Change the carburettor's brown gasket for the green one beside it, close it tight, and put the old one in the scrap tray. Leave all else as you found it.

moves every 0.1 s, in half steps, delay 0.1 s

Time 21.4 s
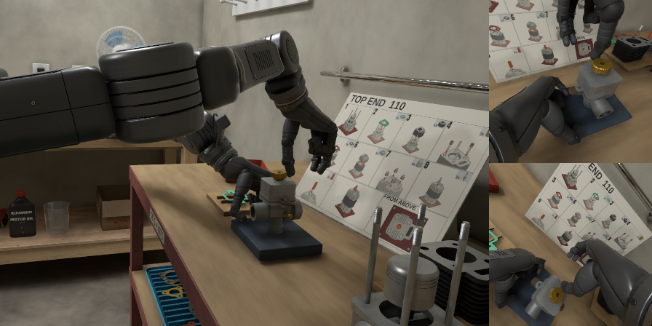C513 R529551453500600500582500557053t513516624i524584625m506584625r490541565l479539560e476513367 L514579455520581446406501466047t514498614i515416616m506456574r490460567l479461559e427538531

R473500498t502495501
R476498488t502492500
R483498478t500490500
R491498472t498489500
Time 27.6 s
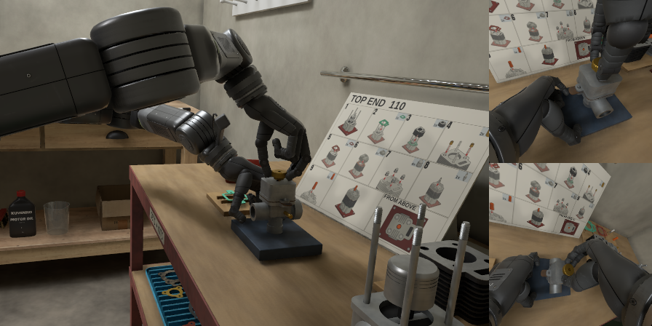C513 R518552445500600501599500489023t515527625i524565626m506566625r490540566l478539559e473506370 L514579455521581446406501466048t514499614i515416616m506456574r490460567l479461559e427538531

Rt500503500i500499500m500500499
Rt501514497i499497498m500498498r500500499l500500499
Rt502522494i499493497m500494497r500500497l501500497
Rt503525491i498489496m499490496
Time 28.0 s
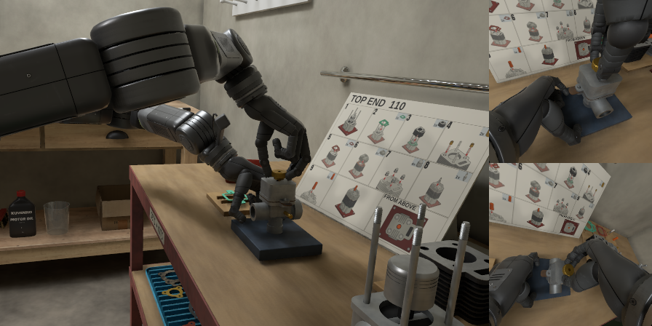C513 R518552445500600501599500489021t515528624i524564625m506565625r490540565l478539559e473506370 L514579455521581446406501466048t514499614i515416616m506456574r490460567l479461559e427538531

Rt503523492r500500497l501501497 Li498499501
Rr500500497l501500498
Rt502522493l500500498 Li499499501
Rr500500497l500500498
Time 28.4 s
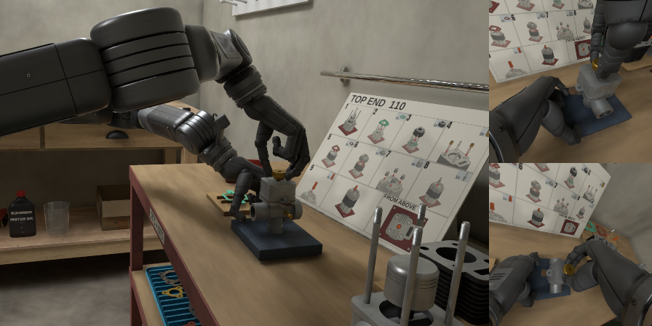C513 R518552445500600501599500489019t515529624i523563625m506564624r491540561l479540555e473506370 L514579455521581446406501466048t514499614i515416617m506456574r490460567l479461559e427538531

Rl500500498
Rr500501497l500501498 Li499498500
R500498497498480501500
R500498497498448501500
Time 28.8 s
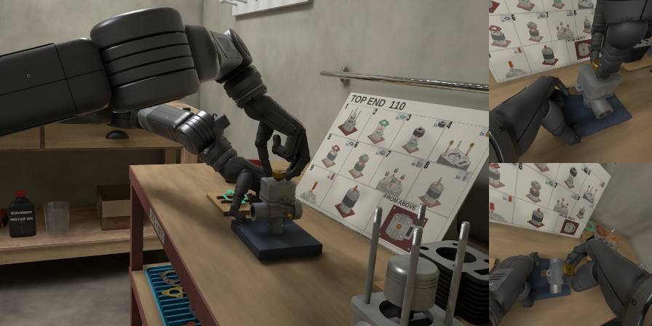C513 R518552445500600500600500491019t515529624i523563625m505564624r491541558l479540553e473506370 L514579455521581446406501465048t514499614i515416617m506456574r490460567l479461559e427538531

R500498497500426500500r499501499l500501499
R500498497500420500500
R500498497500430500500
R500496497500446500500r500501499l500501499
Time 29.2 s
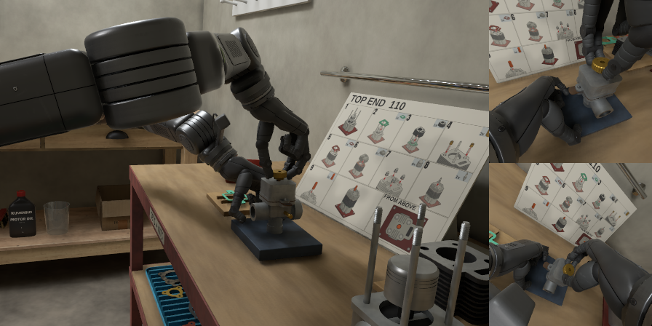C513 R518552445500600499591501541019t515529624i523563625m505564624r490542557l478541552e475509360 L514579455521581446406501466048t514499614i515415616m506456574r490460567l479461559e427538531

R500494497503456500500
R500492497503460500500
R500484497501470502500
R500474497500486500500
